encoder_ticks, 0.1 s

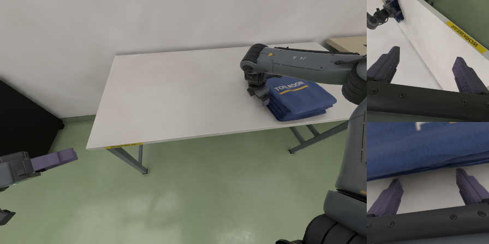R joints 125 46 -147 80 -84 -2 31, 502 -593 831, -6 -57 -82, -99 11 0, 94. L joints 33 70 -10 115 -63 34 124, 459 240 955, 23 -88 -42, 39 48 -79, 94. Torso joints 197. Base. Head -23 57. Camera 224 -27 1317, 50 -21 -84, -39 -92 0
3472,2575,379,2961,1097,2027,2395,94,2418,2848,1935,3358,1326,2439,3461,94,197,0,0,2048,1788,2699

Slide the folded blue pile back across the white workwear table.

3468,2588,375,2933,1102,2014,2358,94,2418,2848,1935,3358,1326,2438,3461,94,197,0,0,2048,1788,2699
